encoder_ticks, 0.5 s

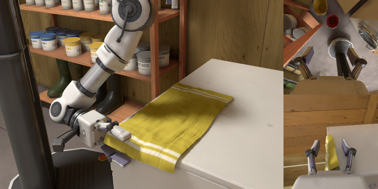R joints 49 26 92 -149 -112 125, 246 -591 842, 62 -78 -10, -6 7 -100, 65. L joints 115 0 95 0 -20 0, 564 247 987, 0 0 -100, 0 -100 0, 96. Torso joints 845. Camera 214 -1146 1252, 12 89 -44, 99 -16 -4
2600,2343,3099,347,775,3466,65,3358,2047,3127,2048,1818,2050,96,845

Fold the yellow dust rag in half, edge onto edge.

2607,2345,3107,334,772,3458,44,3359,2047,3128,2047,1819,2050,96,845
